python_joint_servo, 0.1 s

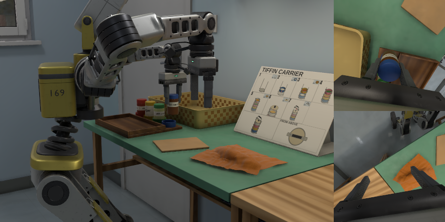R joints -6 115 26 118 -59 93 -144, 325 -333 237, 0 0 -100, 0 100 0, 110. L joints 96 60 -87 116 -84 96 -13, 390 244 128, 0 0 -100, -94 -35 0, 47. Torso joints 333. Base. Camera -35 -1438 446, 23 95 -20, 97 -23 -1
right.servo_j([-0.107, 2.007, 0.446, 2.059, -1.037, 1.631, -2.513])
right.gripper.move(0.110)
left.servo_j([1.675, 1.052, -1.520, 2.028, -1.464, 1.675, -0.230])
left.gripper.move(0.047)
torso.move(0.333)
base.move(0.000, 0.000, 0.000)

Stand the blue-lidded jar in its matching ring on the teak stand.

left.servo_j([1.658, 1.138, -1.519, 2.053, -1.480, 1.673, -0.292])
left.gripper.move(0.037)
